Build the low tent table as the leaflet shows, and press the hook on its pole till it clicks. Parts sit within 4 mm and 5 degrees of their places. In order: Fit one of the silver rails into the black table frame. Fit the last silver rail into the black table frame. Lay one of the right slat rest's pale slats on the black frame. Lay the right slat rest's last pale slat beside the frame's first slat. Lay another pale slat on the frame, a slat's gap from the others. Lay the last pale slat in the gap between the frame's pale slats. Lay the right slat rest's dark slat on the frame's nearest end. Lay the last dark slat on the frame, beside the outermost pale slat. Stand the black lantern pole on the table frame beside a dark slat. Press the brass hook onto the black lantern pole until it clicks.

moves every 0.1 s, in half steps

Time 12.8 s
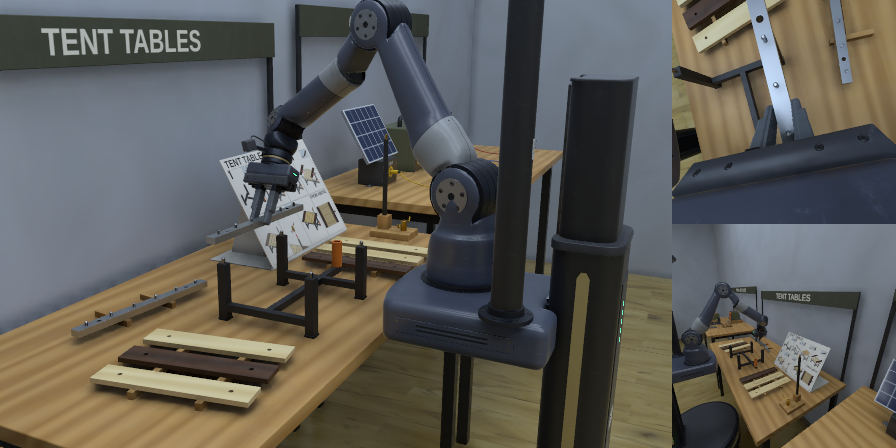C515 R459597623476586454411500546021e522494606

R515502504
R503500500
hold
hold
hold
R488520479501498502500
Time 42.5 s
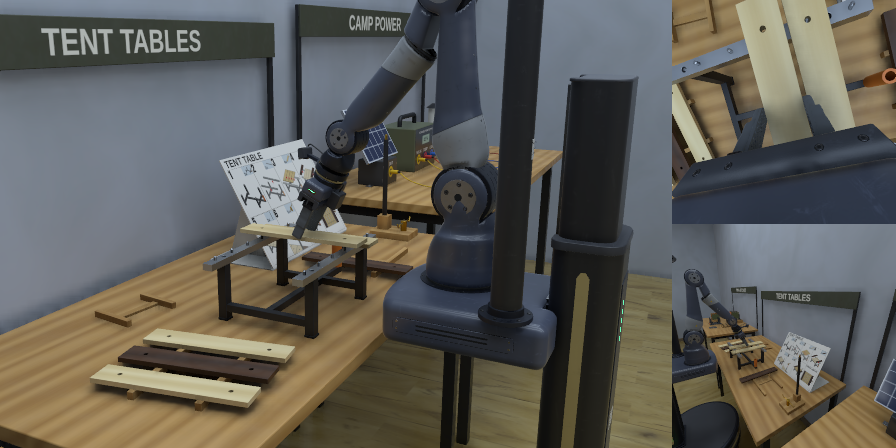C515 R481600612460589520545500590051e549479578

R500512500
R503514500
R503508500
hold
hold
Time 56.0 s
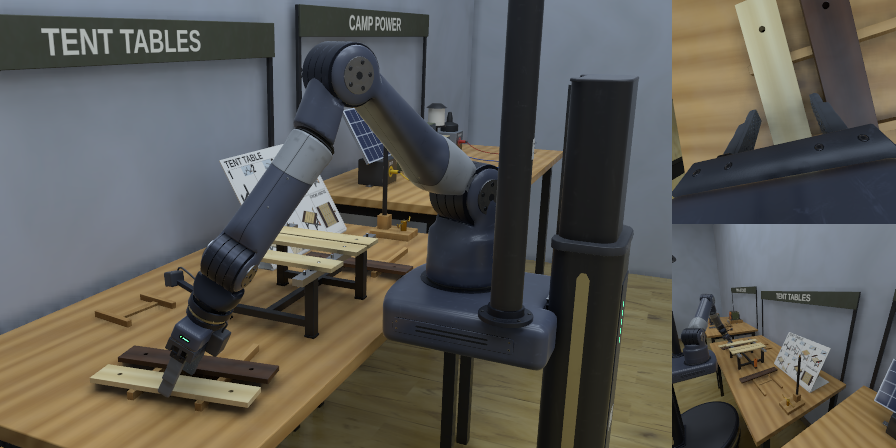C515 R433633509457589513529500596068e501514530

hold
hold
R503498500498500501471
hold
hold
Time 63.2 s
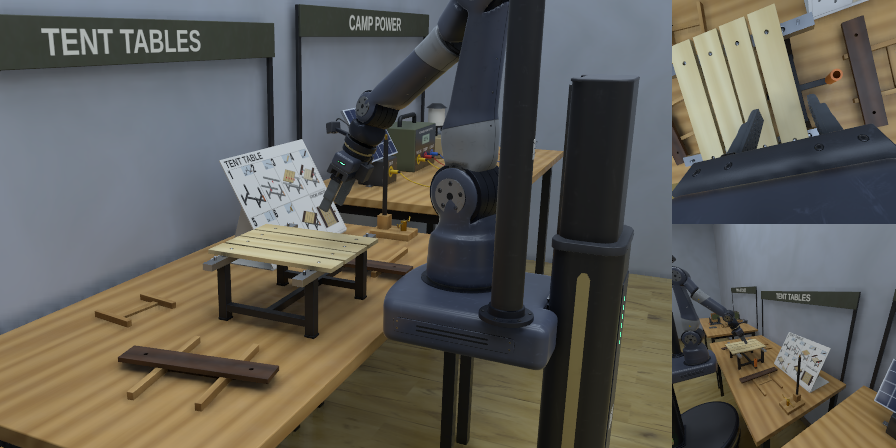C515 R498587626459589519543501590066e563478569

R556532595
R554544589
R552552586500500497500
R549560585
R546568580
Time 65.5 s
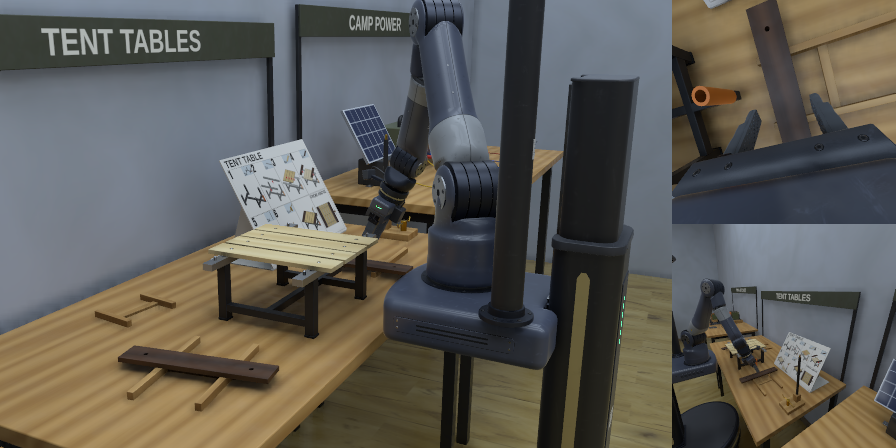C515 R519623668461590519543500590068e550494622

R472556513501500502500
R478544511
R489526505
R494510502
hold
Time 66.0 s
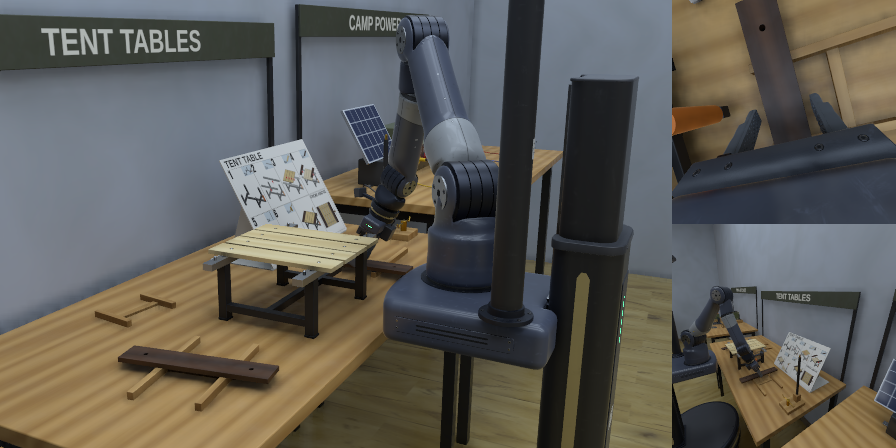C515 R514633670460590519543500590068e545502631

R500500500
R502500499500500500471
hold
hold
hold
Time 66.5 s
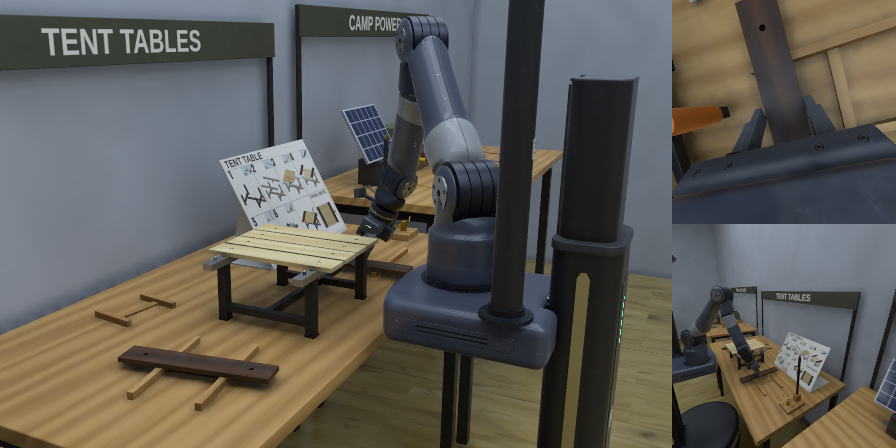C515 R514633670460590519543500590052e545502631

hold
R500498500
hold
hold
R500468497
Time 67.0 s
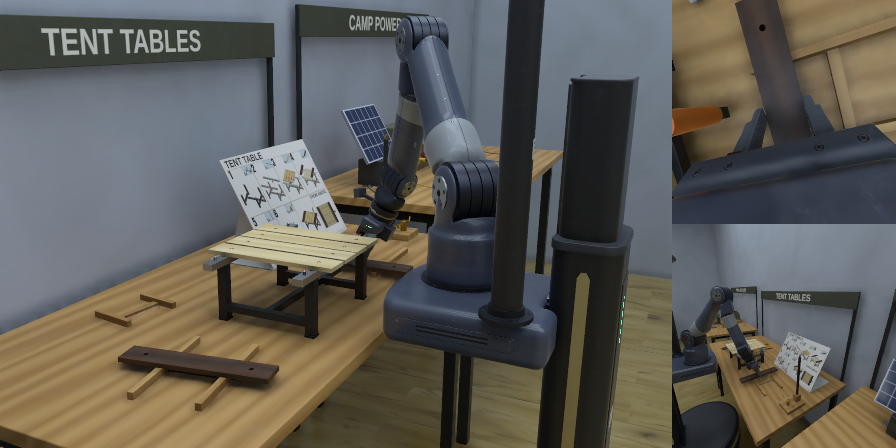C515 R514633670460590519543500590051e545502631

R500436493
R494414477
R489408464499500498500
R486410451
R482414441
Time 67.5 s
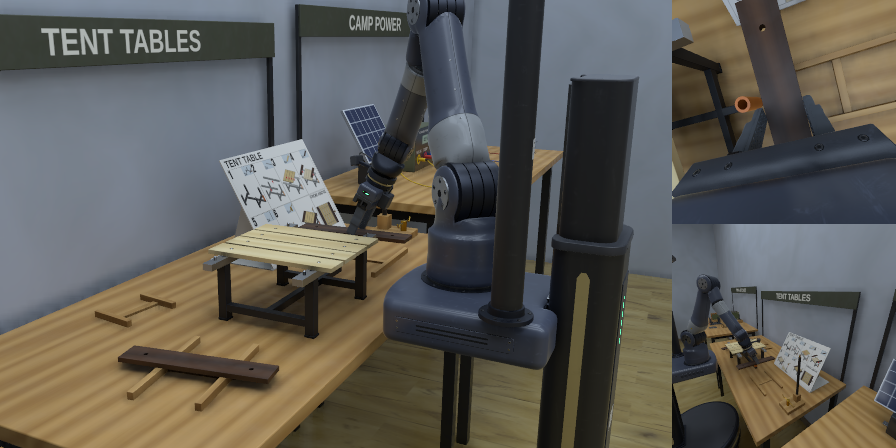C515 R511609661461590519543500590051e549487610

R480420435499502498500
R479428434
R480446438
R483466446
R489484468
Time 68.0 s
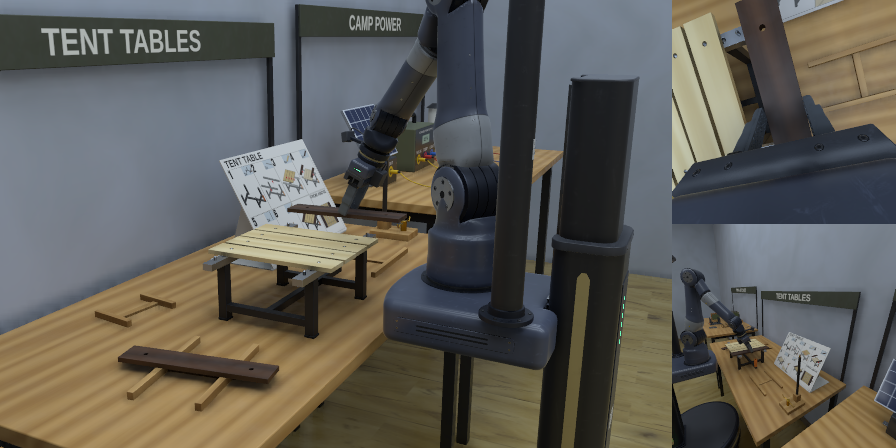C515 R506595646462591519544500590051e554479585

R497496490
hold
hold
hold
hold
R472508486503500500500
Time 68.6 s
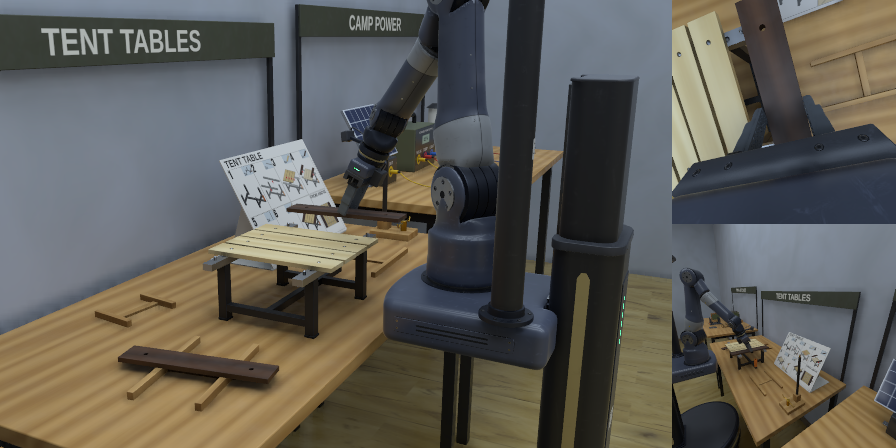C515 R505595644462590519544500590051e555479584

R446518470505500504500
R449518470504500502500
R470512482
R486510491
R494512495
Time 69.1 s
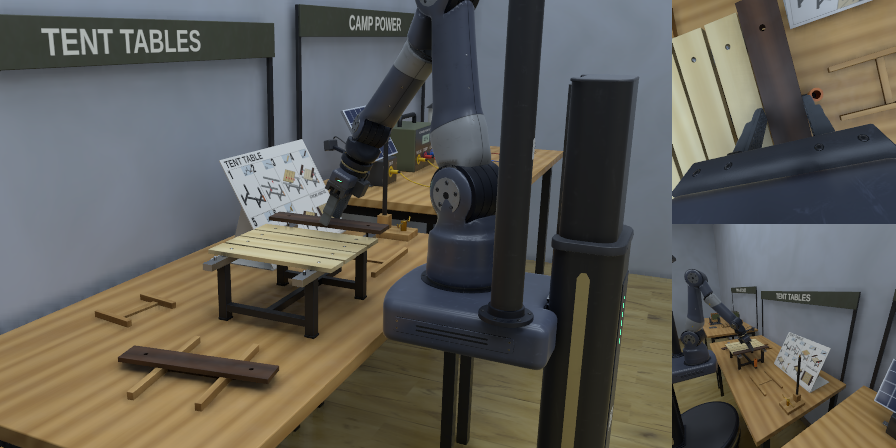C515 R496599639461590521544498590051e550480586

R499514498
R500516500
R501510502
hold
hold
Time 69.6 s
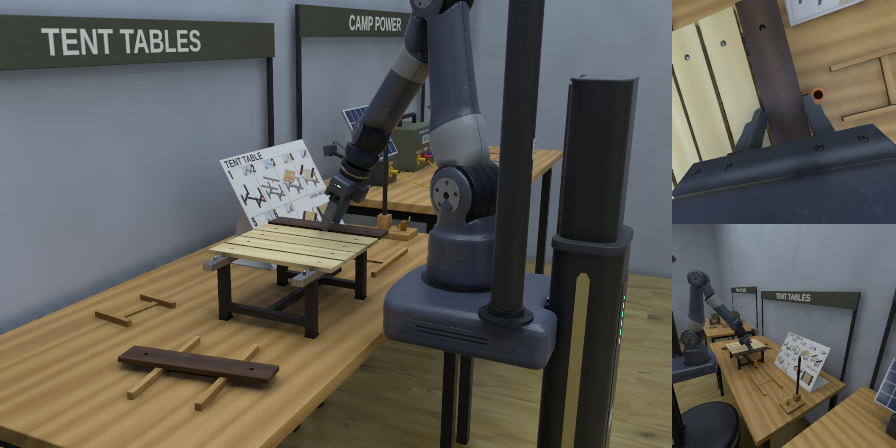C515 R495602639461590521544499590051e548481588

R502500499500500500510
hold
hold
hold
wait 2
R506474481
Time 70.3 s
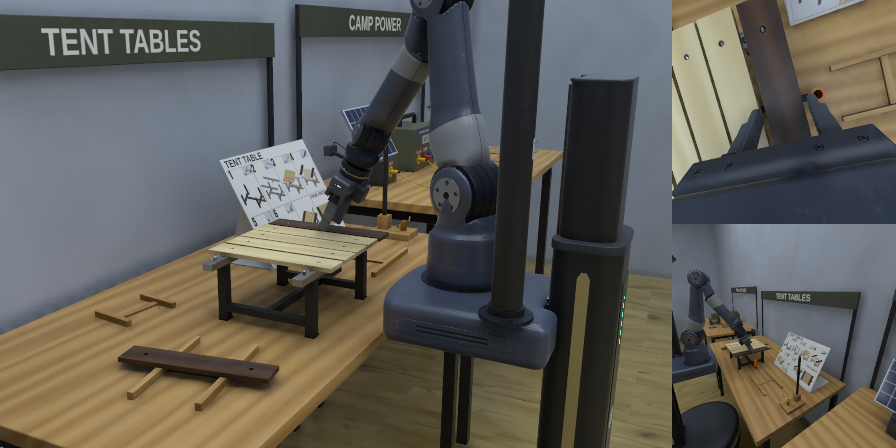C515 R495602639461590521544498590061e548481588

R510452459500498500500
R498454430
R483470408500498500500
R472482397500496500500
R468490397500496500500
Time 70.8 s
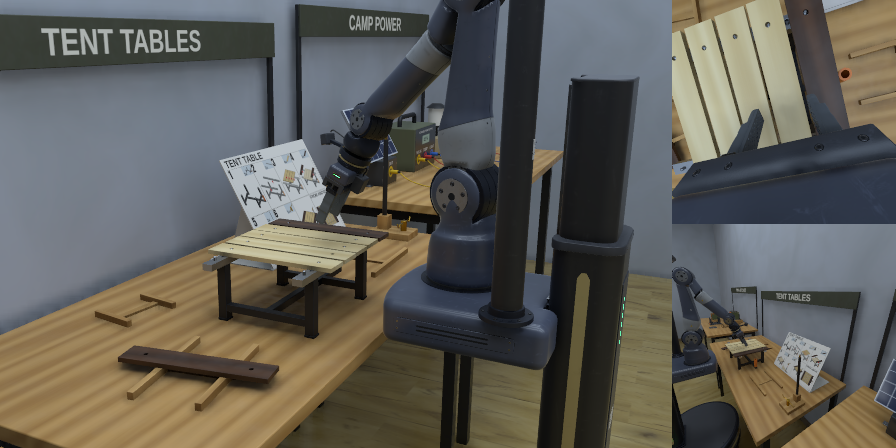C515 R493593619460589520542498591061e561478572

R464496395499496498500
R462500397499494498500
R461502398
R458504394498496501500
R457508396498494501500
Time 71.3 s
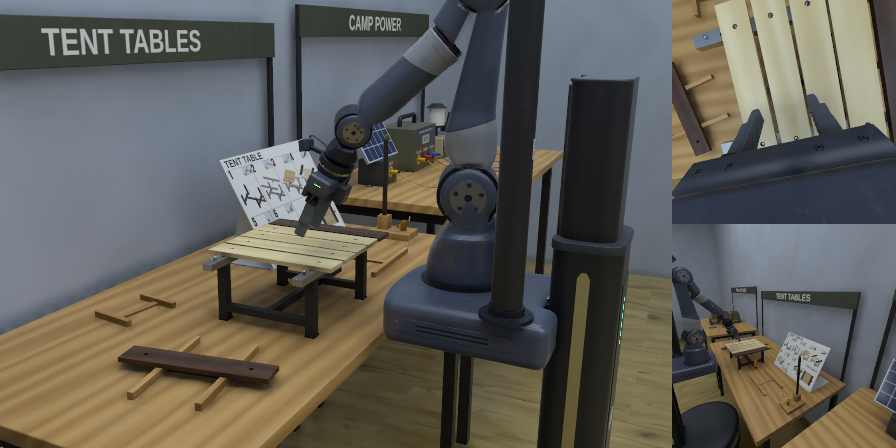C515 R483592590460590519539498592061e563478571

R455510397498494501507
R456512398
R456514398497496500500
R455518400499494498500
R452522399499494498500
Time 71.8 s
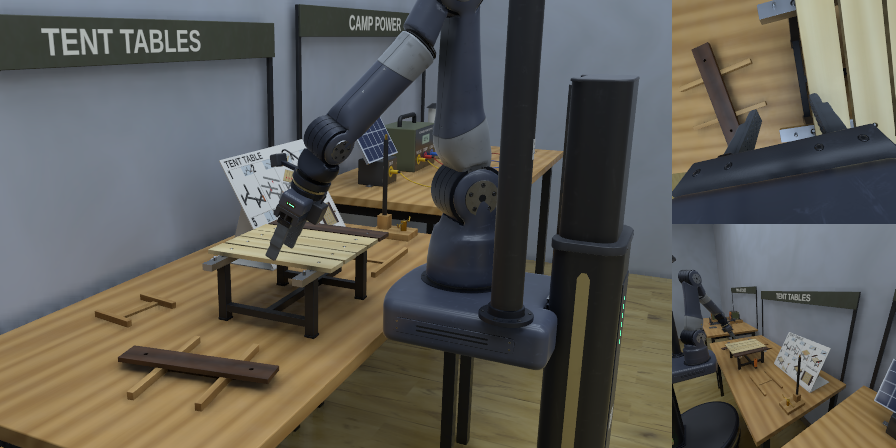C515 R471596562459590516535499594068e547479568

R450526403
R449530401498496501500
R448536407498494501500
R447544413
R445554424497496500500
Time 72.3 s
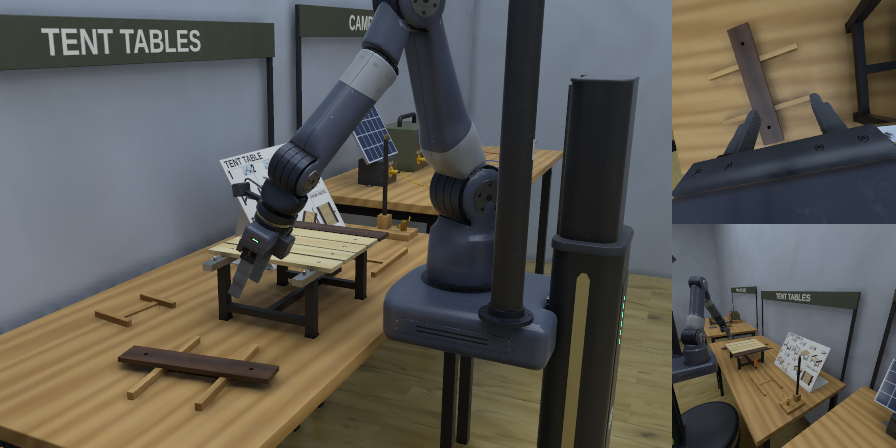C515 R457605536459590515532499595068e527487553

R443564435497496500500
R450568462498496501500
R460566482498496501500
R478542496
R493512500
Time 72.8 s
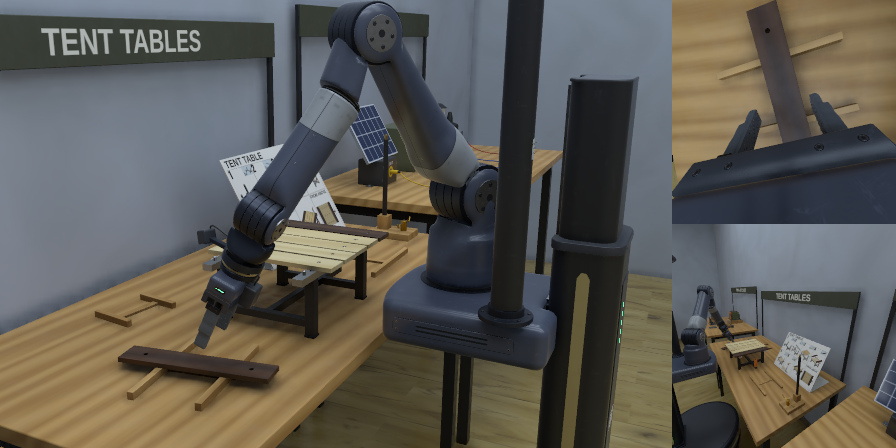C515 R445621526459590513529500596068e511499543

hold
R503498500500500500500
hold
R500504503
R489526505498500501500
R480548510500500503500
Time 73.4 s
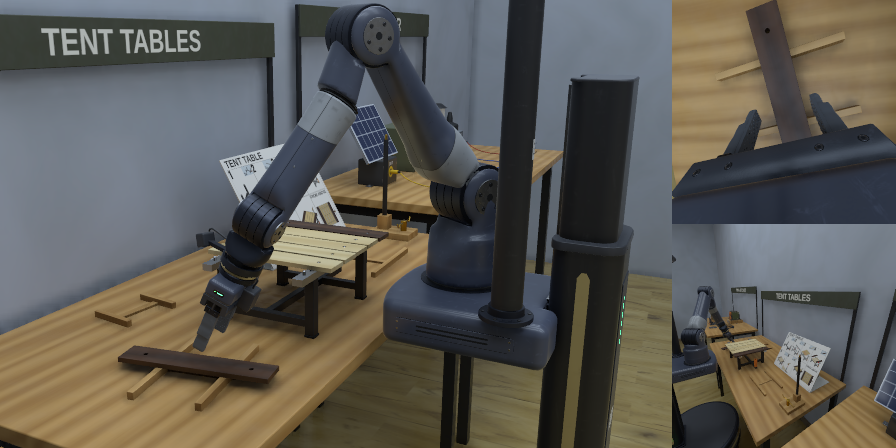C515 R444623526458590512529501596068e509501542

R477552509500500503500
R480544507
R489526505
R495512504
hold
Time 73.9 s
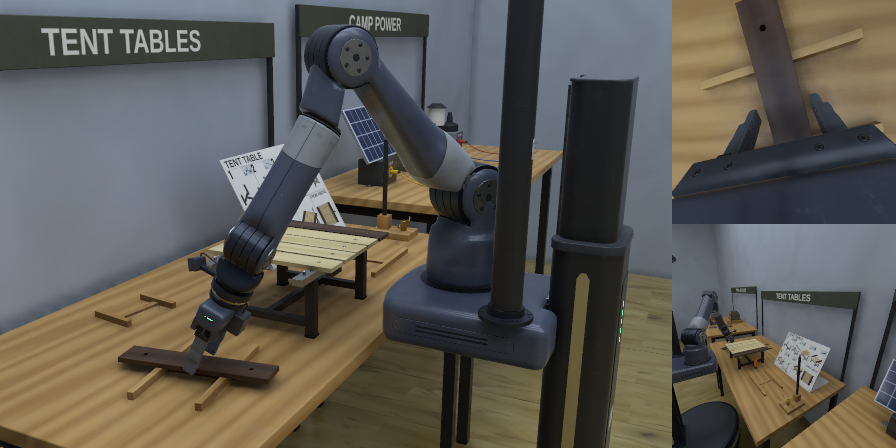C515 R439633528458590512529501596068e501508540

hold
R503498500500500500471
hold
hold
R500498500
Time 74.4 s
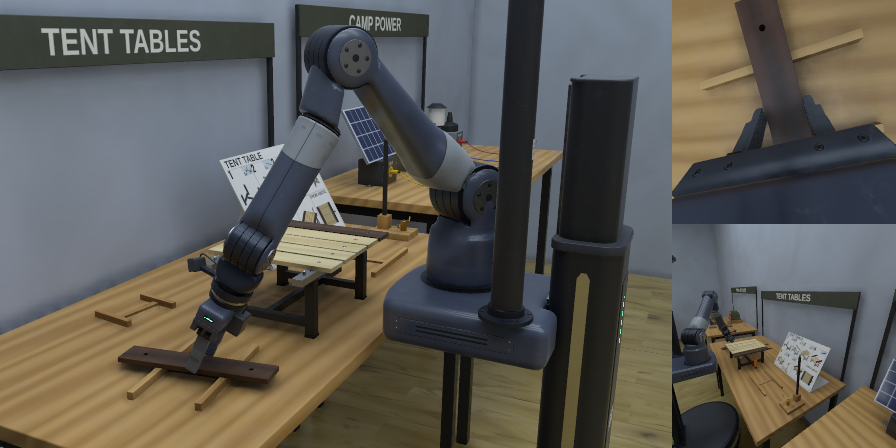C515 R439633528458590512529501596052e501508540

hold
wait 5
R502498503
hold
hold
hold
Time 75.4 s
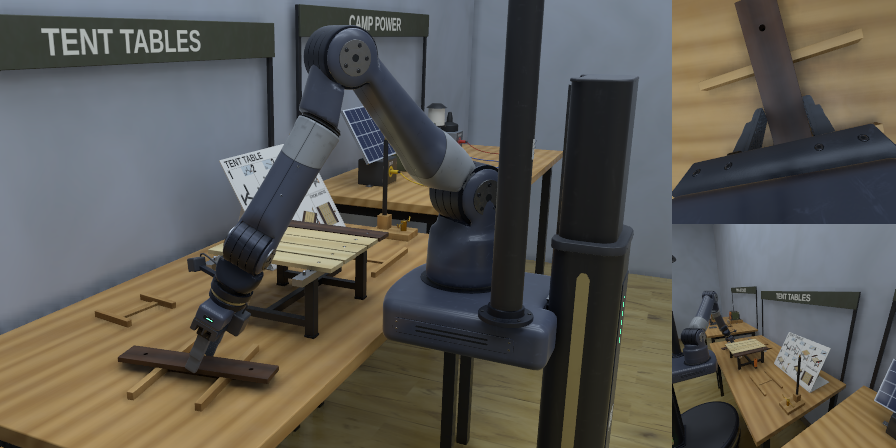C515 R439633528458590512529501596051e501508540

R506472505
R509444513500502500500
R520428528500504500500
R532426544500508500500
R539428553500510500500
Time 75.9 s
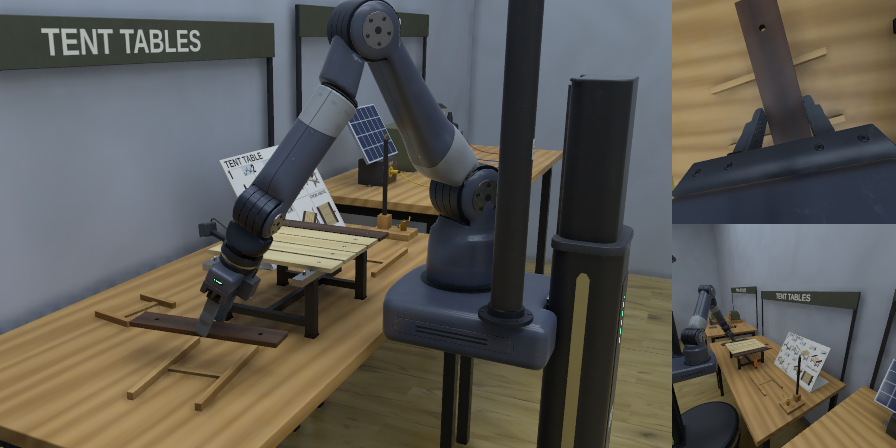C515 R444618535458590513533501594051e511497547

R541432557502510499500
R543434560502510499500
R545436562502510499500
R545438562502508499500
R545442562499508498500
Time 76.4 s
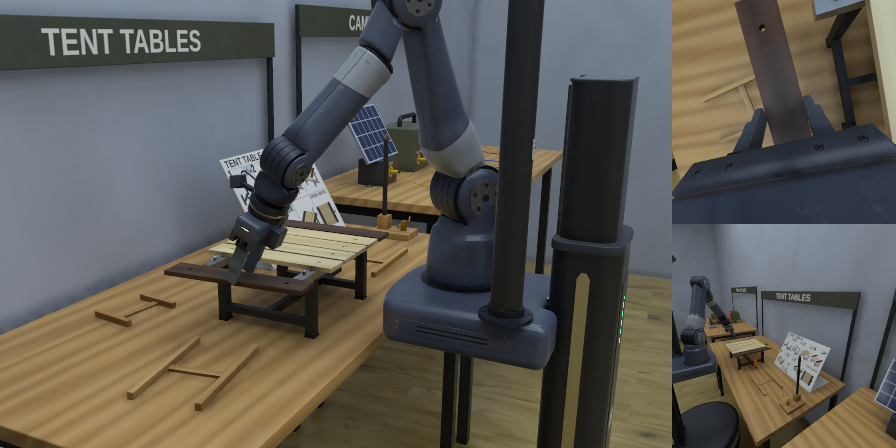C515 R456600551460590518541500591051e529485559

R540460555499508498500
R533476545502506499500
R519490526
hold
hold
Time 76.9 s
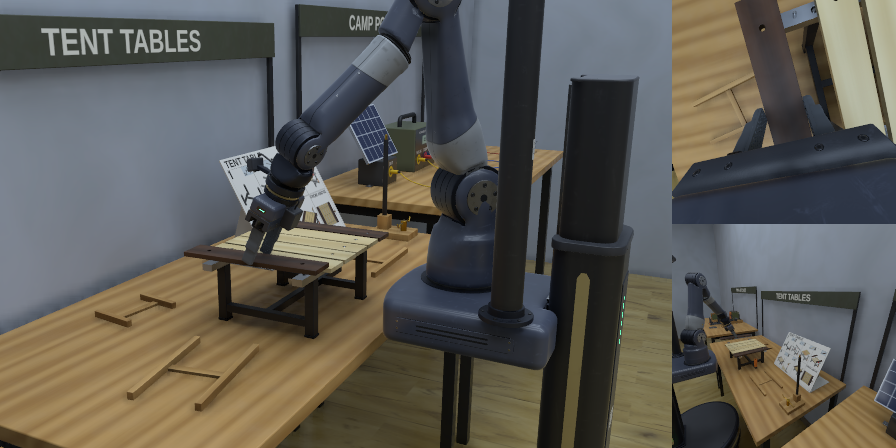C515 R461596559461590519544500590051e539481565

hold
hold
R501504536500500503500
R502510568
R504510564500502503500
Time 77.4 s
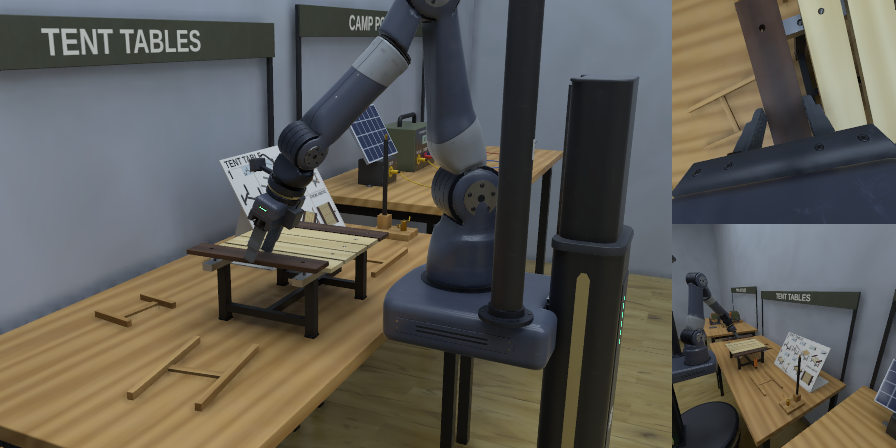C515 R461598568460590519544500590051e538481567

R503510542
R502510520
R503512510
R501514504
R501514502
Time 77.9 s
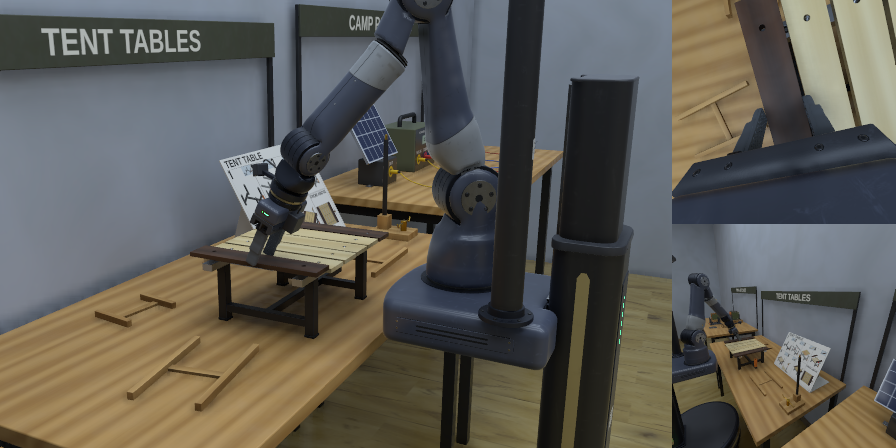C515 R461601572460589520544500590051e536482568

R503510500
hold
hold
R500498500500500500510
hold
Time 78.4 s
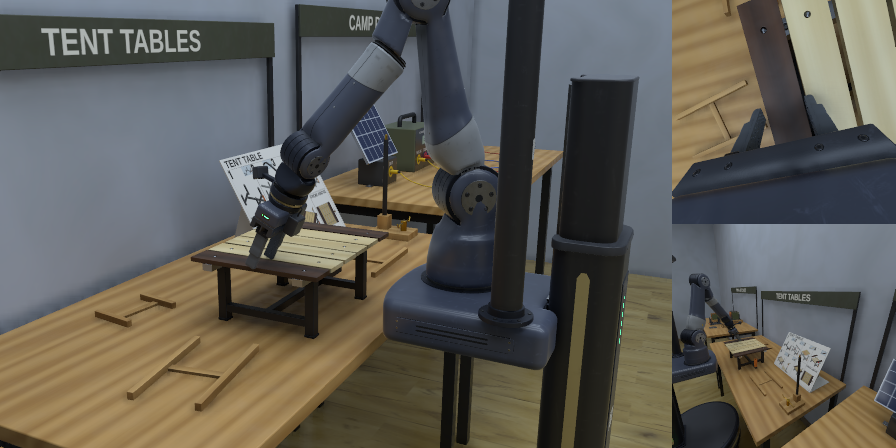C515 R461602572460589520544500590060e535482568

R501500502
hold
hold
hold
R516474508500502500500
R532452521500504500500
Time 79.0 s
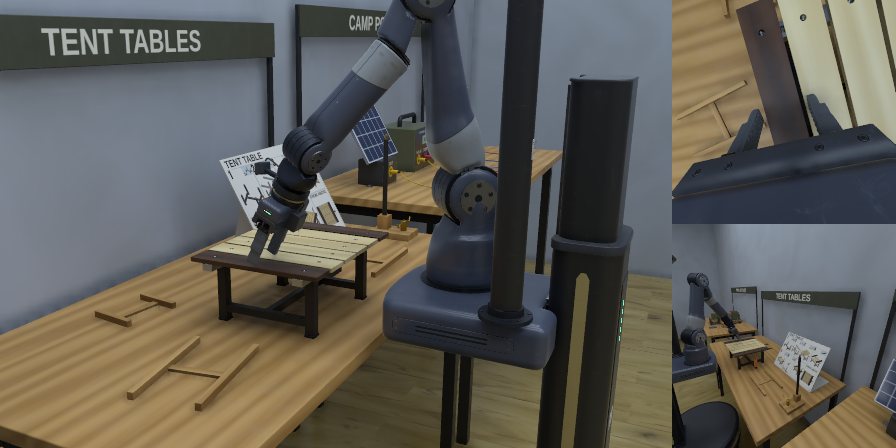C515 R464598573460589520545500589061e538481568

R545446549500508500500
R549456575499510498500
R548462591499512498500
R548468594500512500500
R548470596500512500500
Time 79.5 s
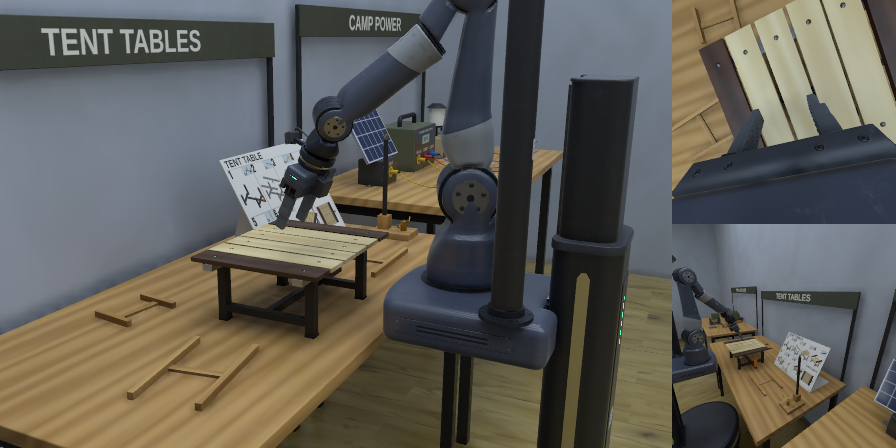C515 R477588595462590523553500584061e558478572

R546474598500514500500
R544476599500514500500
R544476599500514500500
R545476600502514499500
R544478602502514499500
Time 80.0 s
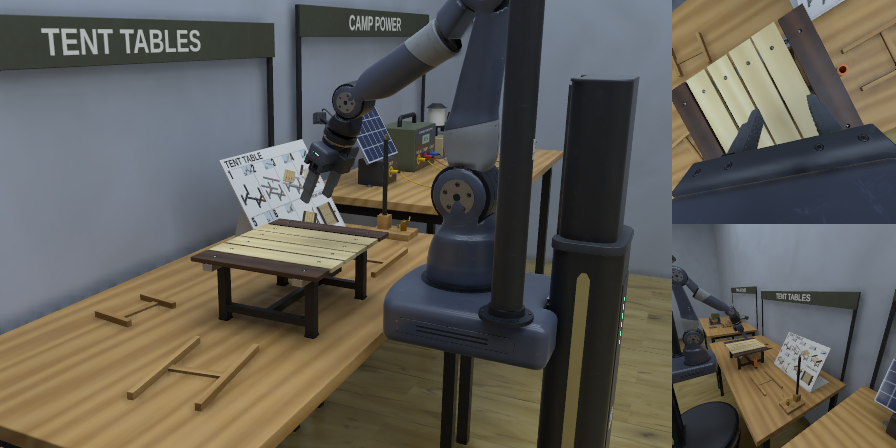C515 R489581622466590528564501577061e566478569

R542480603500516500500
R542480603499516498500
R544480602500514497500
R542482603502514499477
R542482603502516499500
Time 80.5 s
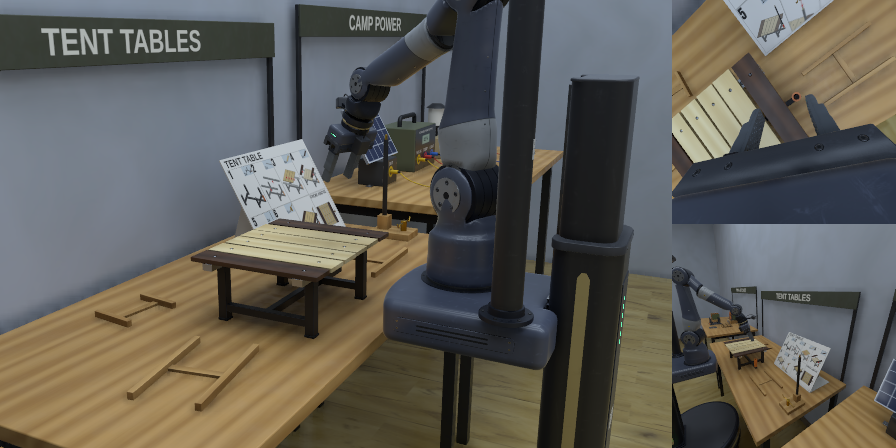C515 R501576649470590531573501568053e561478572

R543484604502516499500
R545484606500516500500
R542484603500516500500
R543484604502516499500
R543484604502514499500
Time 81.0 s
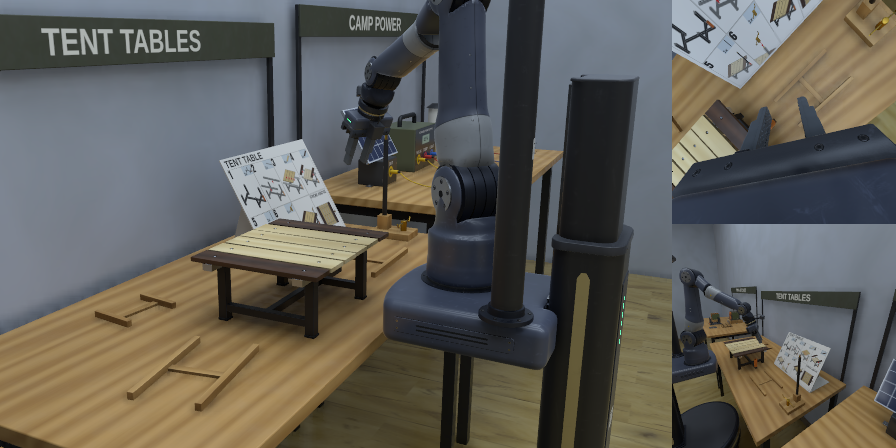C515 R513571677475590535582501557038e556479585

R543484604500514500500
R542486603500514500500
R542488603502514499500
R541488601500514497500
R541488601500514500500
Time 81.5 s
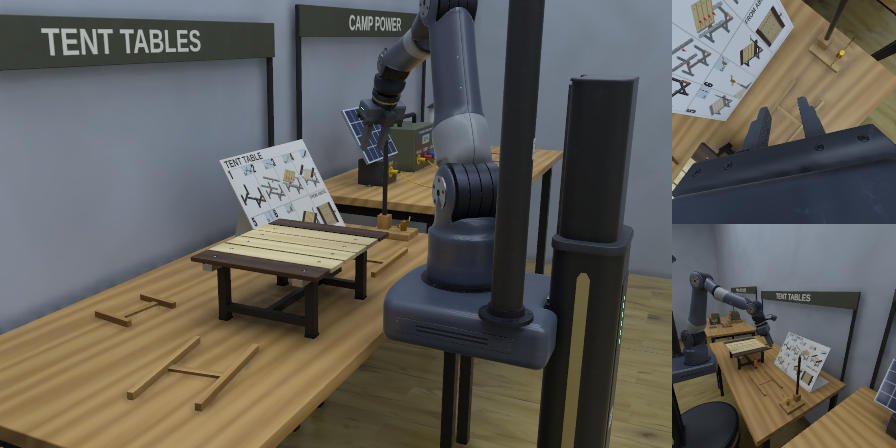C515 R523567702480591537588500547038e554484604

R541488601500514500500
R541490601502514499500
R539492602502512499500
R541496604500512500500
R539500602500512500500
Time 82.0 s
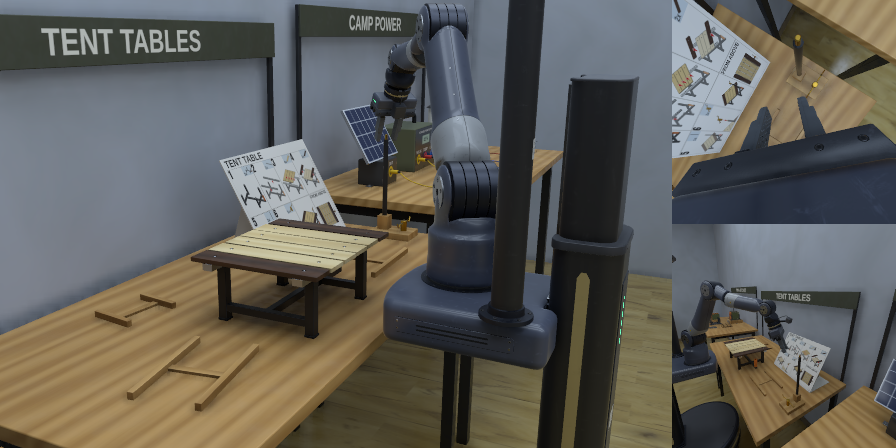C515 R536565732485591539594501535038e554496625

R530508589502510499500
R522516571502508499500
R511512539503506500500
hold
hold
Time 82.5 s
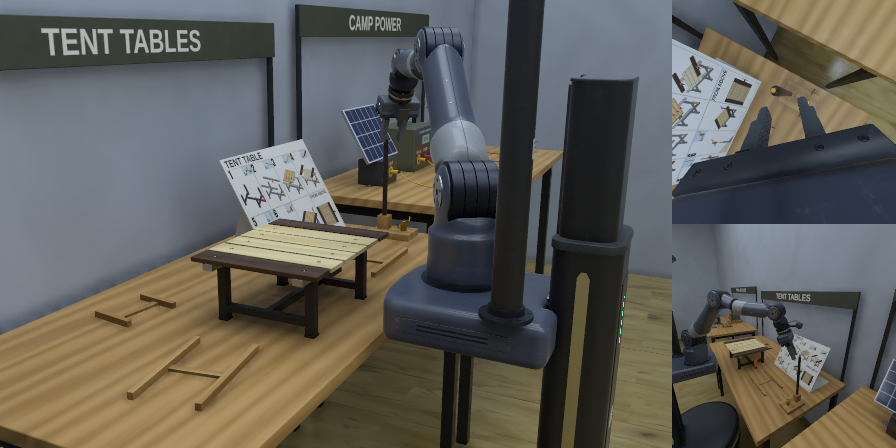C515 R540568745487591540595500530038e555507638

hold
R499498498
hold
R494512509
R487536529499498498500
R482558540
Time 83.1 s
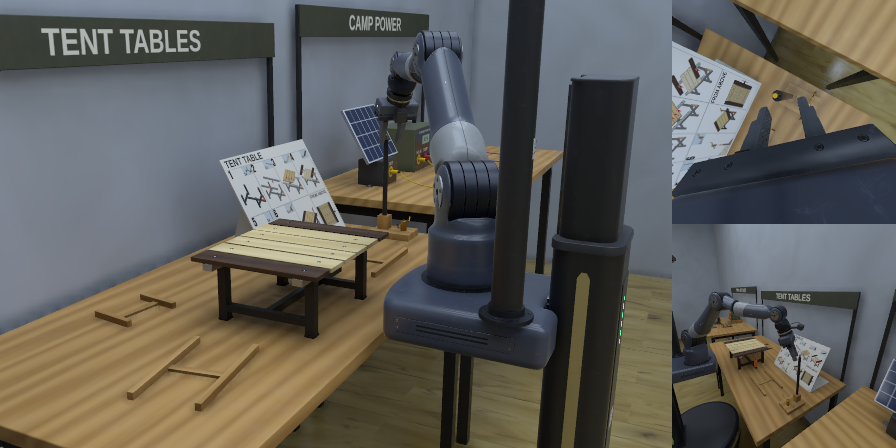C515 R538571748487591540595500530038e554511641

R485572538
R490564527
R493544517
R496520508
hold
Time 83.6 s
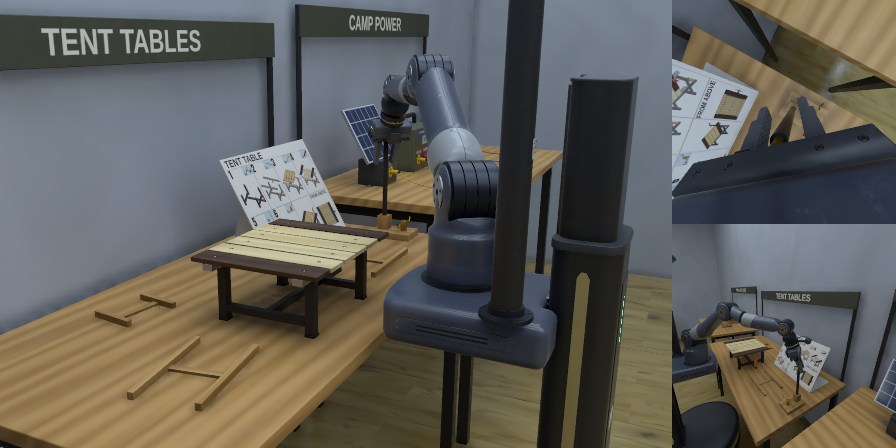C515 R536585755487591540595500531038e552522649

R502500499
R502500499502500499462
hold
hold
hold
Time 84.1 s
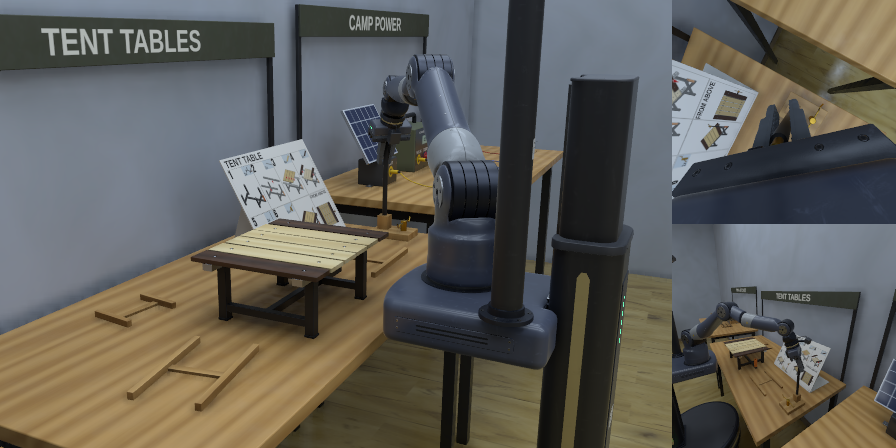C515 R536585755488591540595499531013e552521649

hold
hold
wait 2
R500468497
R499434496
R496410481
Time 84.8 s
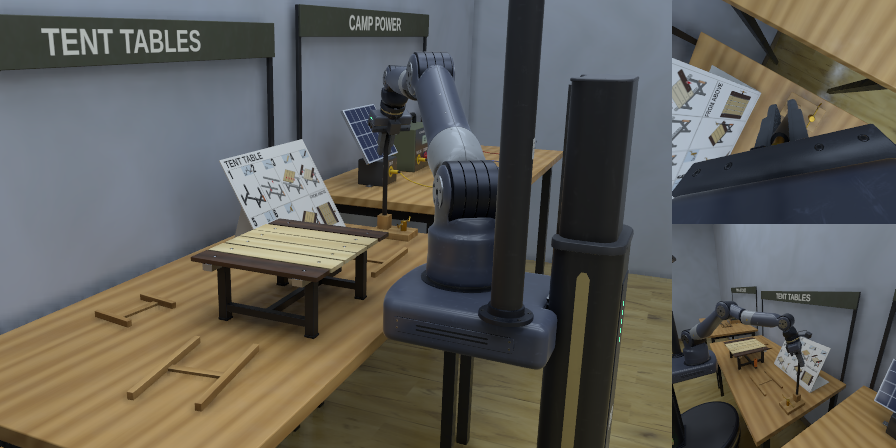C515 R536576755488591540595499531013e552520648

R491414460
R484426433
R477446413
R474458403
R475466400
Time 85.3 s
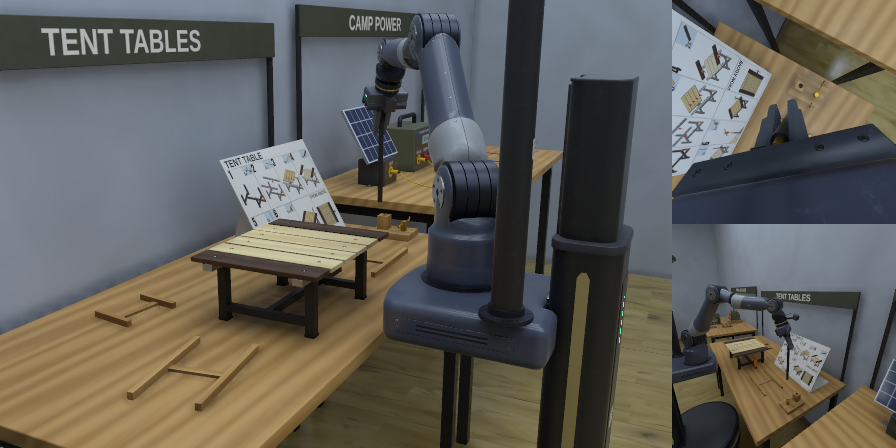C515 R530561734488590541595499531013e551500630

R475470400498498501500
R473472398
R473474398
R473476398
R473478398
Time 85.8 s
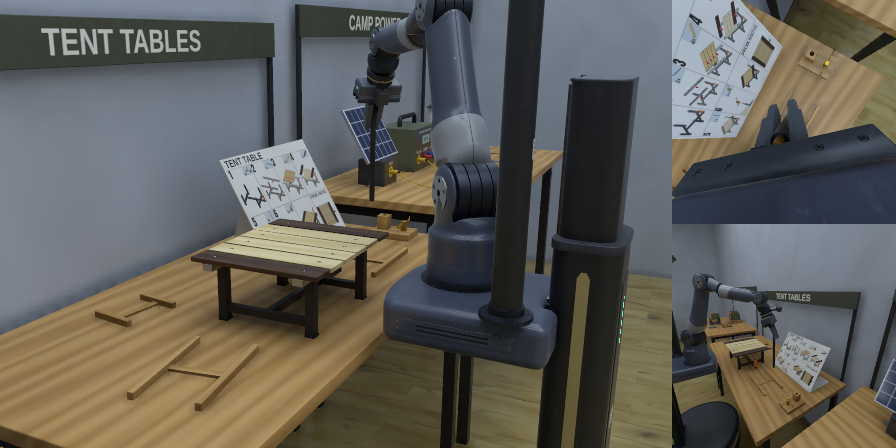C515 R523554707487590541595500531013e552486607

R473480398
R473480398
R472482399
R473484398
R473486398499498498500
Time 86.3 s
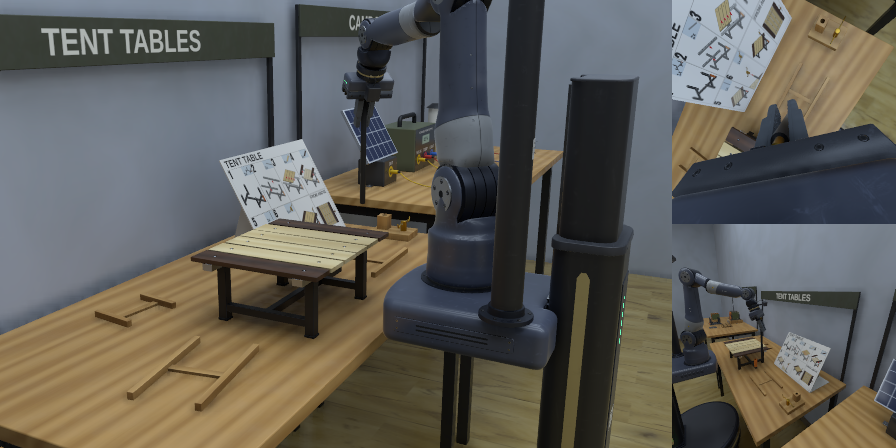C515 R515550680487591540595500531013e556479584

R473488398
R472492399
R472496399
R474502403
R479516416
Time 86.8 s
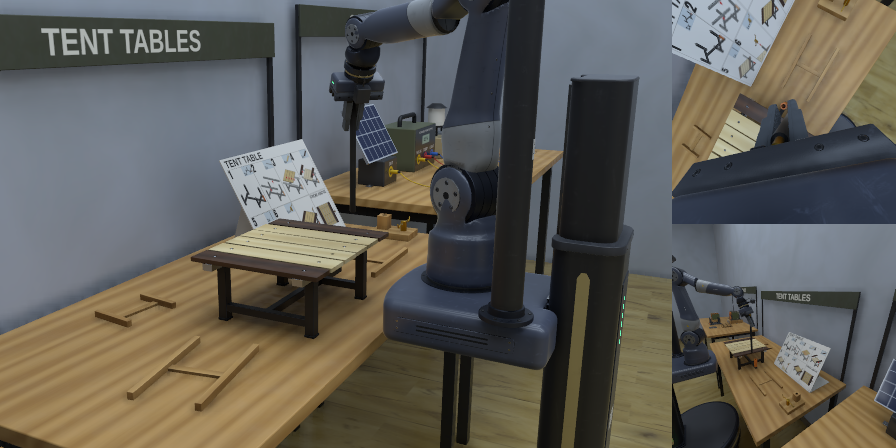C515 R508549653487591540595500532013e565478566

R484526440
R492520469
hold
R500500500
hold
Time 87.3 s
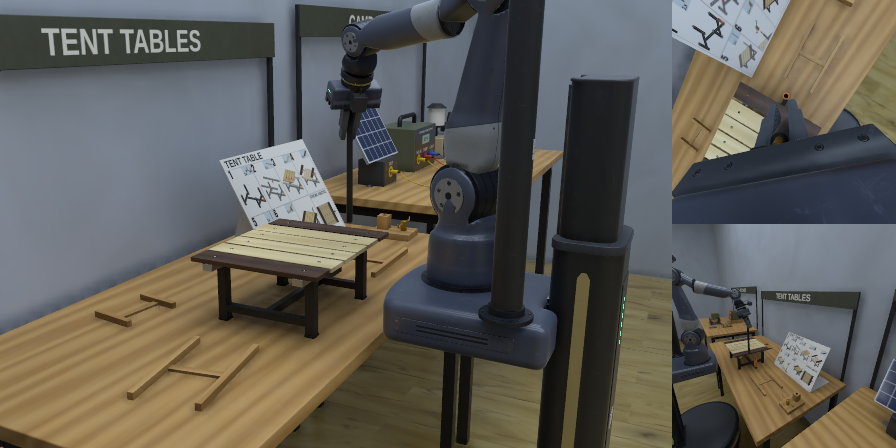C515 R506553646487591540595500532013e569479563

R496502505
R481516521503500500500
R465532537
R467546536
R477552526
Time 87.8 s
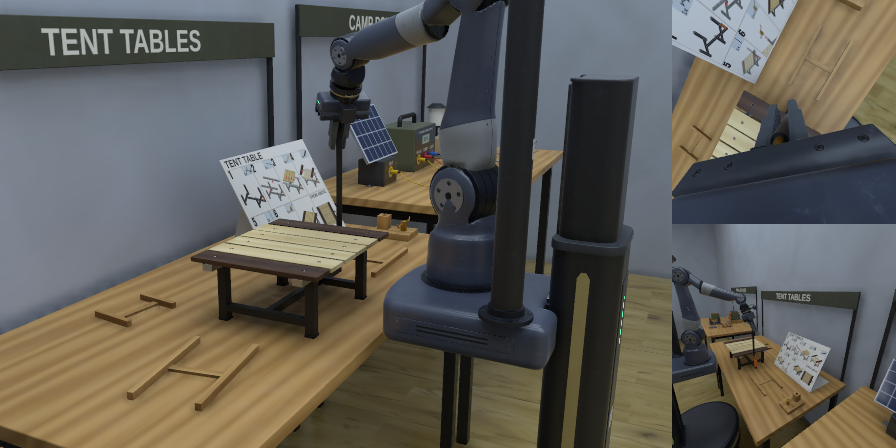C515 R500561653487590541595500532013e562478571

R491540511
R498524504
R502518499
R502520499
R502512499
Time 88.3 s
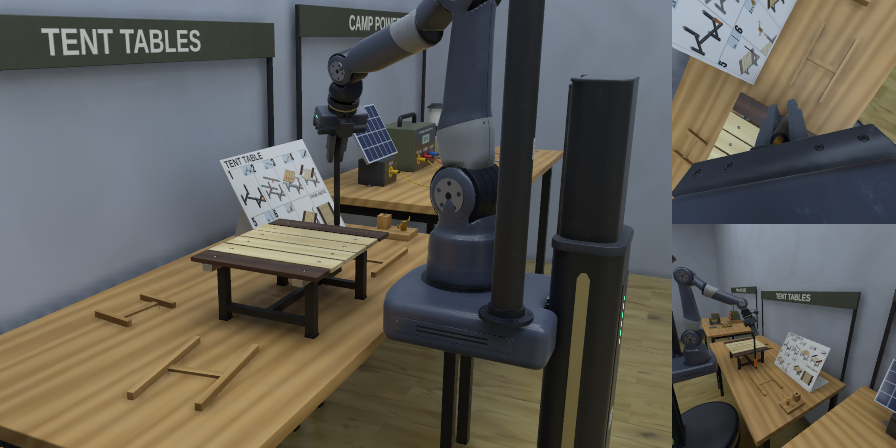C515 R499567654486590541595500532013e558478575

hold
hold
R498506501
hold
R497506500
R499506498
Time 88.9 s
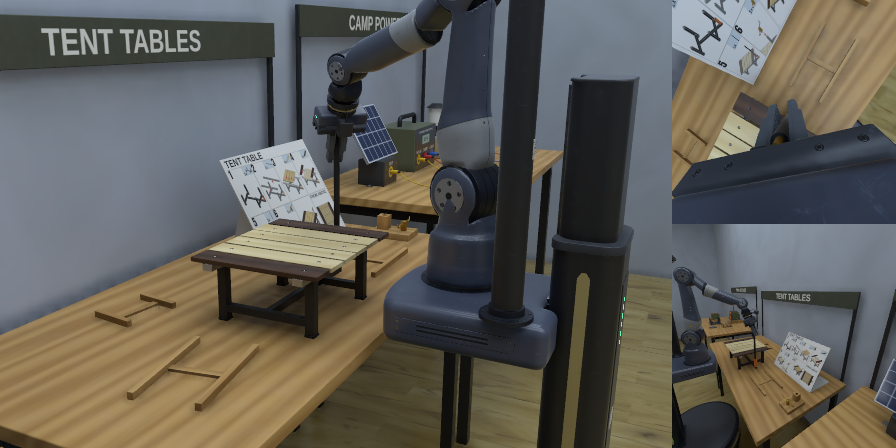C515 R499567654487590541595499532013e558478575

R500506497
R503506498
hold
R503506500
R503506500
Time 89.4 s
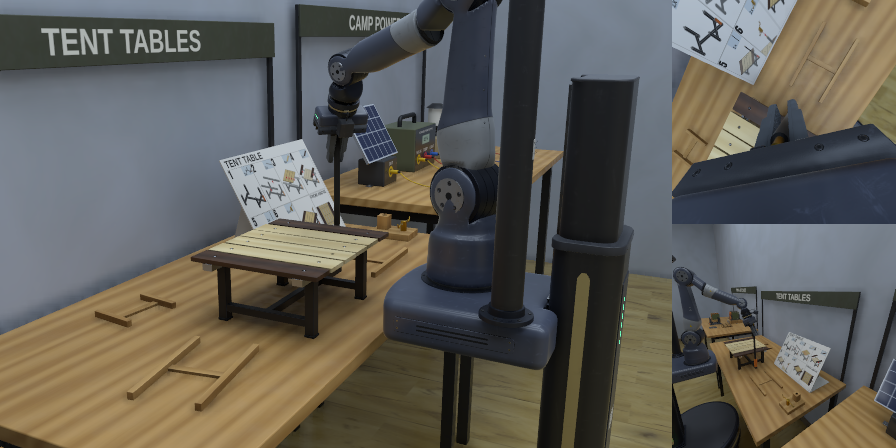C515 R499567654486590541595500532013e559478574

R504506502
R502506503
hold
R500506503
hold
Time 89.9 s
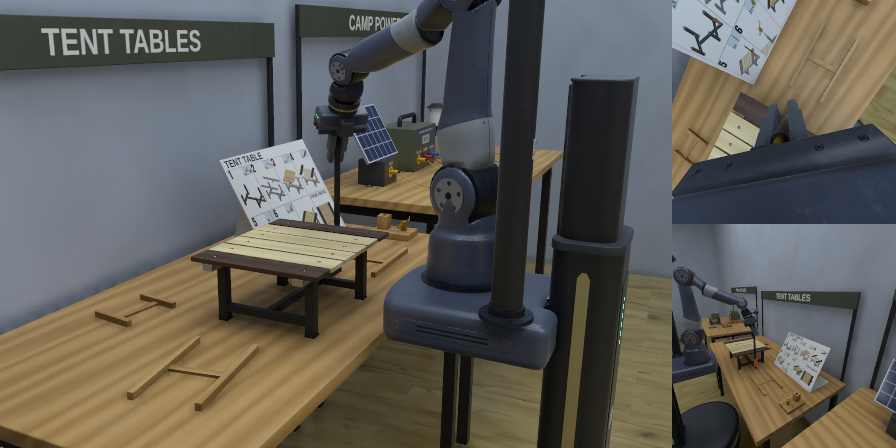C515 R499567654486590540595500532013e558478575

R498506501
hold
hold
R502508499
hold
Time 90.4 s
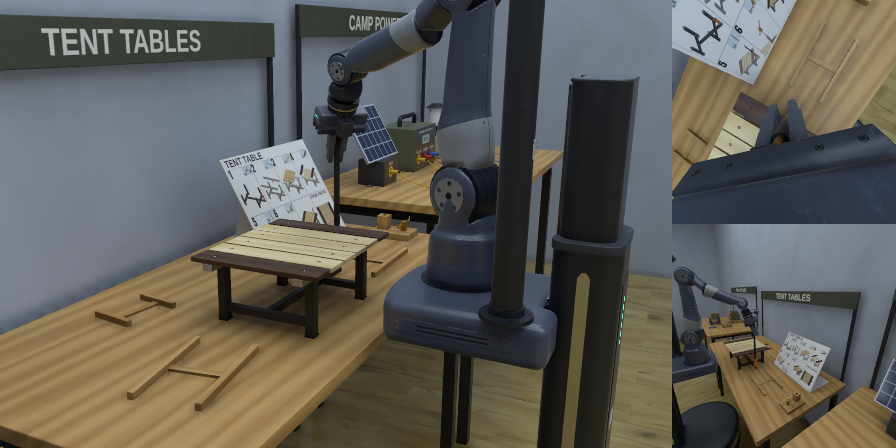C515 R499567654486590541595500532013e558478575

hold
hold
R497508500
R496506501
R496506498
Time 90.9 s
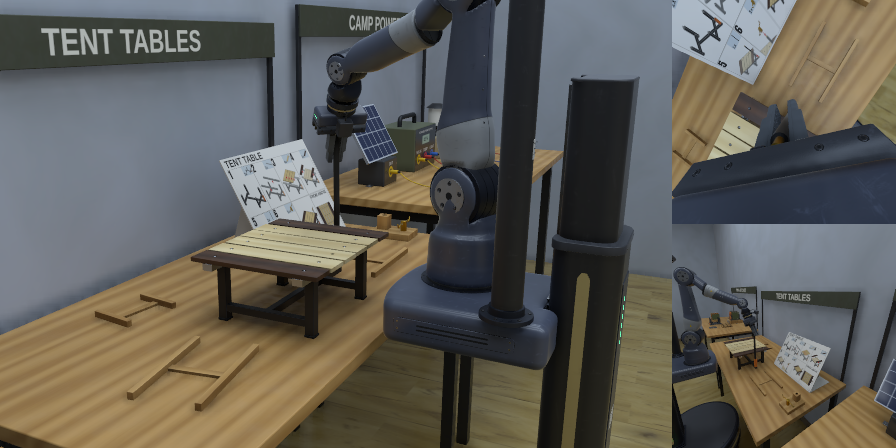C515 R498567654487590541595499532013e558478575

hold
R502506496
R504506495
R505506496
R504506499
